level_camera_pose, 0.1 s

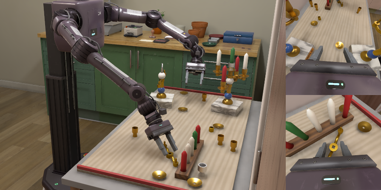R 119 686 1214, 46 70 -54, -76 0 -65, 46. L 292 578 1789, -18 66 -73, -97 0 24, 70. Base. Camera 729, 0 34 94, 100 -1 0
R530672554546570446424500435046 L573644697482566427403500524070 B500500500

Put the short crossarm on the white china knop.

R530674554546570446424500435046
